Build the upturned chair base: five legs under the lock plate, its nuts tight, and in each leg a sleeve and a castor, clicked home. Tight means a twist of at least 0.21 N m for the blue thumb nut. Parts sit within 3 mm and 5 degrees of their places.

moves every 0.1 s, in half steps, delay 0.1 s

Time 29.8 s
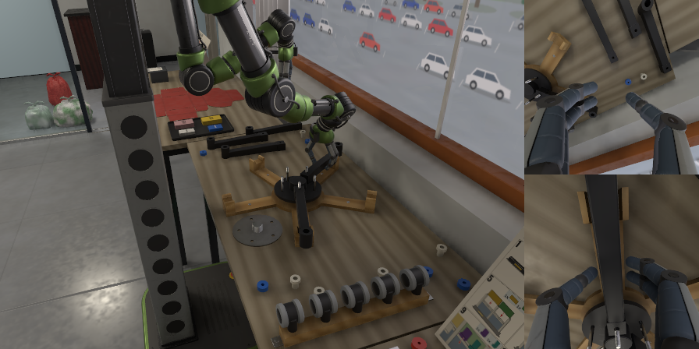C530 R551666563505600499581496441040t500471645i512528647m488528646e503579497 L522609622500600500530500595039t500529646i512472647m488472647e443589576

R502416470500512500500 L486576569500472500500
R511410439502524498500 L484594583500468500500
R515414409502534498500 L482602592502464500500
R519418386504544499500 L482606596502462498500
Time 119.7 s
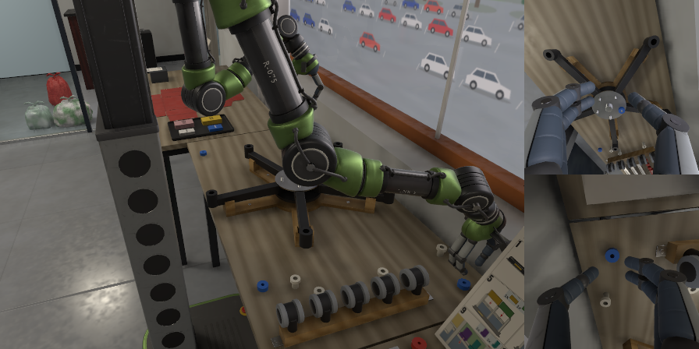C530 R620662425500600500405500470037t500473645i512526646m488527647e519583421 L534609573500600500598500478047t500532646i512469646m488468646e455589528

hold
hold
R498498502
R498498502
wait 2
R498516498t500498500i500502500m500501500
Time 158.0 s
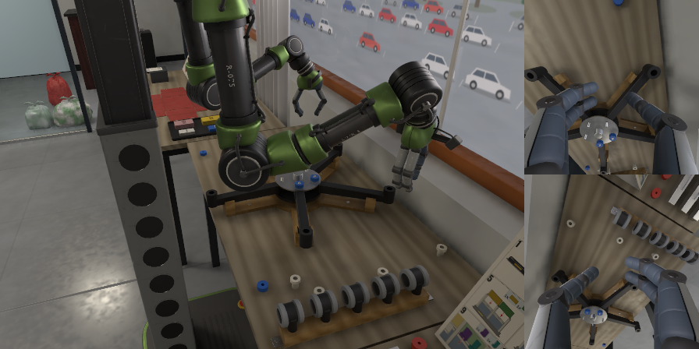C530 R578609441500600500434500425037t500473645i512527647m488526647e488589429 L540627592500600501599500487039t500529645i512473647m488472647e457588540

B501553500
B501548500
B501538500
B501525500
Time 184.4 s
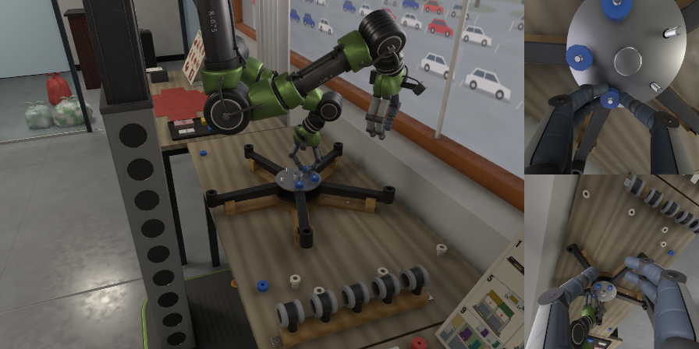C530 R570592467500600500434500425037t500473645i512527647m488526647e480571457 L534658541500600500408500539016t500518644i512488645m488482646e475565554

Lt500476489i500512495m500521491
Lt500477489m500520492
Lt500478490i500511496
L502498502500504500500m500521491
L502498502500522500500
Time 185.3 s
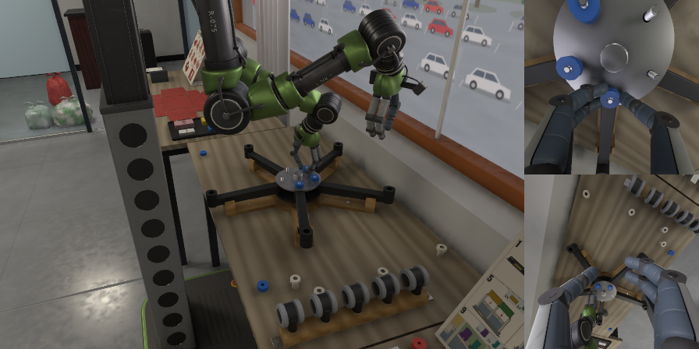C530 R570592467500600500434500425037t500473645i512527647m488526647e480571457 L534658541500600500423500564017t500518644i512486645m488482646e473566553

Li500513494
Lt500477489i500516493m500519492
L497498495500508500500
hold
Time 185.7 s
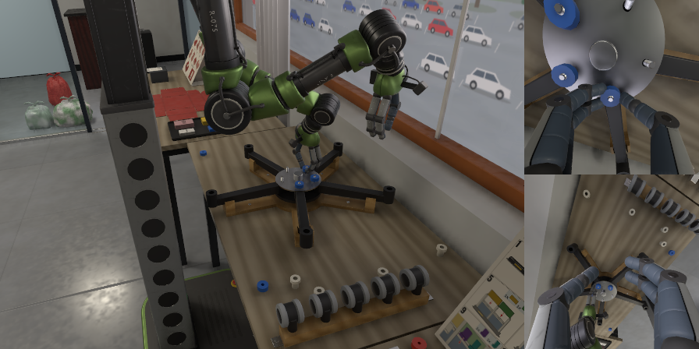C530 R571592467500600500434500425037t500473645i512527647m488526647e480571457 L534658542500600500436500577016t500518644i512485645m488484645e471566553

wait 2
Rt500498500i500501500m500502500 Lt500485494i500510496m500512495
Lt500497499i500502499m500502499
Lt500501500i500499500m500499500
Lt500502500i500498500m500497500
Lt500503500i500496500m500496500
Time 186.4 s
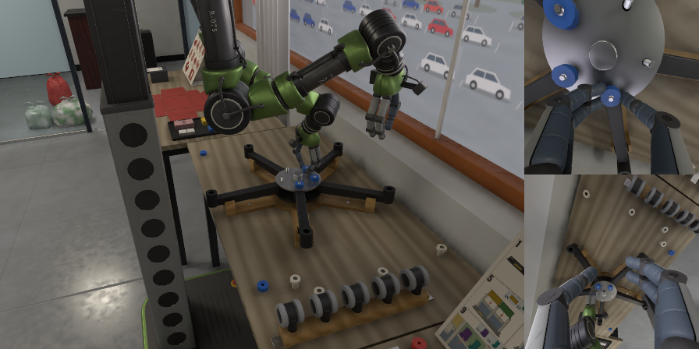C530 R570592467500600500434500425040t500471646i512528647m488528647e480571457 L534658542500600500437500577019t500520644i512484645m488483646e471566553

Lt500505500i500493500m500494500
Lt500506500i500493501m500493500
Lt500505501i500494501
Lt500502501i500496501m500497501
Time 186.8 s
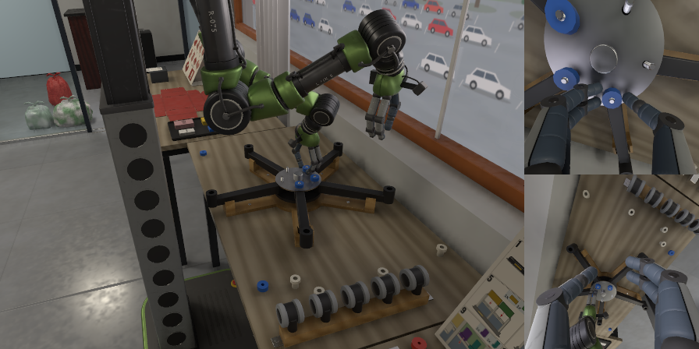C530 R570592467500600500434500425040t500471646i512528647m488528647e480571457 L534658541500600500438500578030t500525645i512478645m488477646e471567553

hold
R492502499 L498490502
R479512491500496498500 L498472502
R460528480502494498500 L499452510499506496500
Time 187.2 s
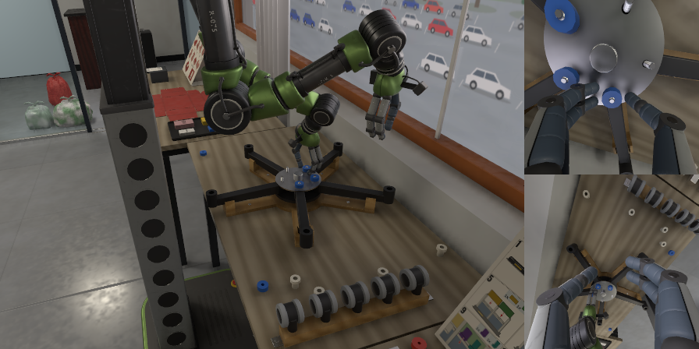C530 R570592467500600500434500425040t500471646i512528647m488528647e480571457 L534658541500600500438500578036t500527645i512475646m488474647e470567553

R436548466505490497500 L500438526495522491500
R416564453507486497500 L498430552492540487500
R403576445506480499500 L496426584492556483500
R398584440506476501500 L490418606496560485500
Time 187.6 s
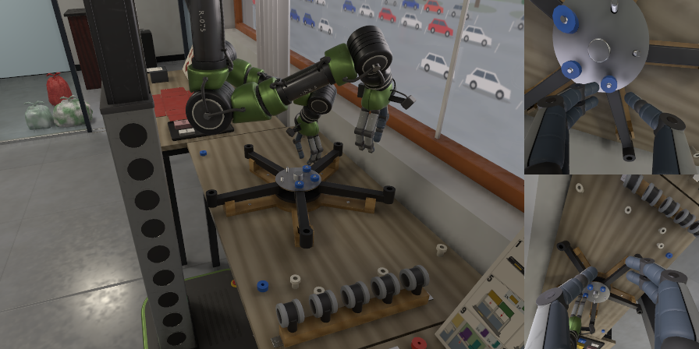C530 R562599461501600502438502422040t500471646i512528647m488528647e468571458 L535649545504600497447504585036t500527646i512474646m488474647e462569556

R400590439505472505500 L485406615501554492500
R402592439505472507500 L483398615506546499500
R404594441503472507500 L481394614508540501500
R401596445501474504500 L481394616508540503500
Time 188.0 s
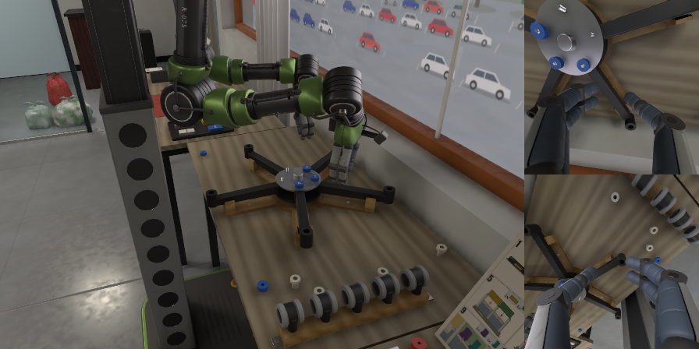C530 R544615451499600506451504413040t500471646i512528647m488528647e457569465 L533633563508599493477508597036t500527646i512474646m488474647e447571562

R398598451497476504500 L479396618508540503500
R395600456493480503500 L477396618510540503500
R395600460490482501500 L477396618510540503500
R394600462490482501500 L477396614507538505500
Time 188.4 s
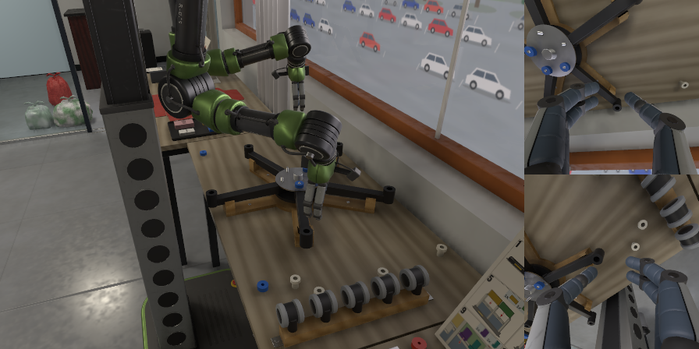C530 R527632441496600506464504407040t500471646i512528647m488528647e455567474 L529615584505600495501505600036t500527646i512474646m488474647e441571562

R395600460492484499500 L480400610507536505500
R399596459492486497500 L481410598507532505500
R403592457495488495500 L486430579505526505500
R413580461497490495500 L488452553503518505500
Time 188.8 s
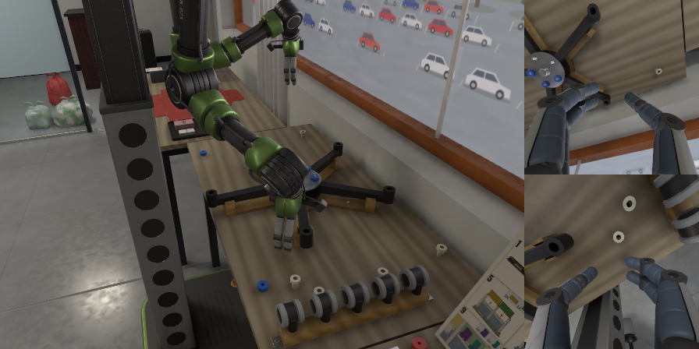C530 R509649434497600501473500404040t500471646i512528647m488528647e458566483 L526598603502600498523501597036t500527646i512474646m488474647e444571563

R430562467499492496500 L494474527
R451542477 L495490509502504500500
R474522484
hold
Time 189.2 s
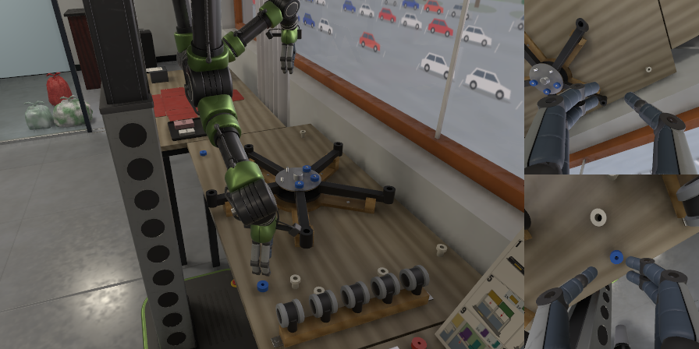C530 R497661429500600501477501403040t500471646i512528647m488528647e467567484 L524592610500600499530501595036t500527646i512474646m488474647e446571564

R495502495
hold
hold
R500516498
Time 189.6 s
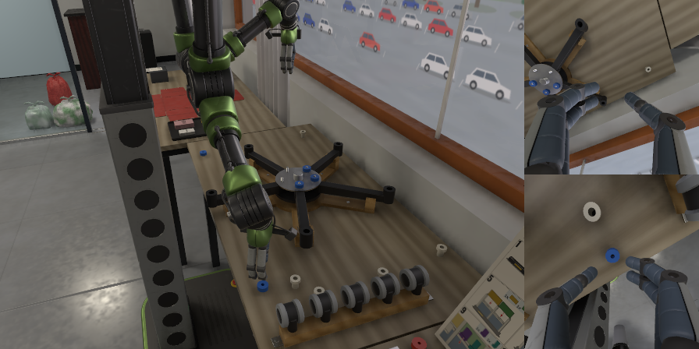C530 R495662428500600500478500403040t500471646i512528647m488528647e468567484 L524592610500600500530500595036t500527646i512474646m488474647e446571564

R501534496
R501556496
R499568496
R498564498
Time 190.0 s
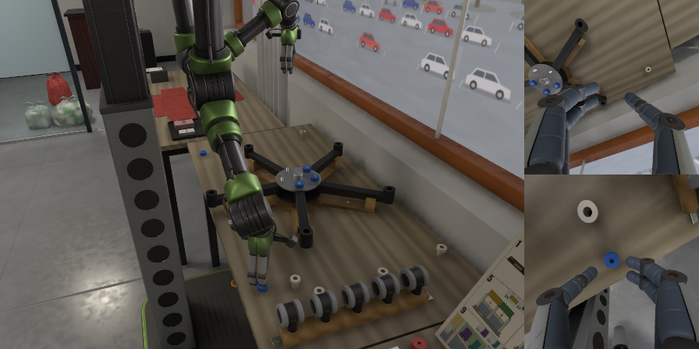C530 R496669428500600500478500403040t500471646i512528647m488528647e469568481 L524592610500600500530500595036t500527646i512474646m488474647e446571564

R498550498
R500530500
L498498500
hold
